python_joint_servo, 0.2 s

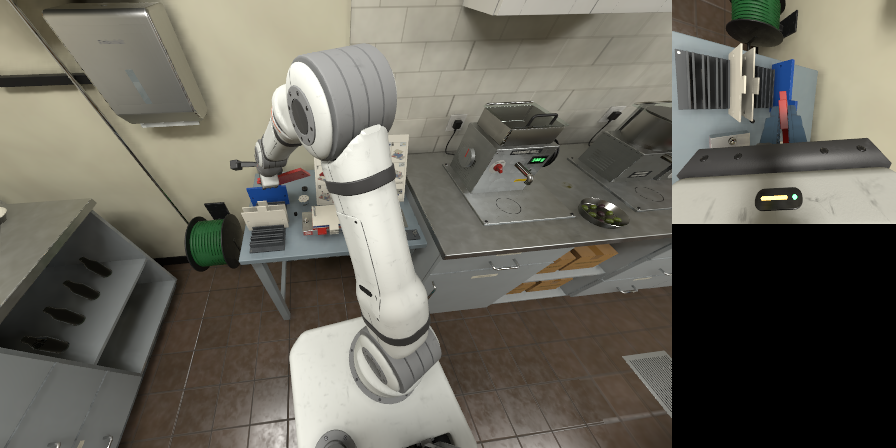R joints -20 24 108 13 9 90, 655 230 1122, 58 25 -77, 79 6 61, 10. Torso joints 594. Base. Camera -2 132 1620, 62 -15 -77, -23 -97 0
arm.servo_j([-0.357, 0.415, 1.890, 0.233, 0.150, 1.565])
arm.gripper.move(0.010)
torso.move(0.594)
base.move(0.000, 0.000, 0.000)

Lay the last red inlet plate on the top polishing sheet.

arm.servo_j([-0.345, 0.377, 2.087, 0.045, -0.147, 1.593])
arm.gripper.move(0.000)
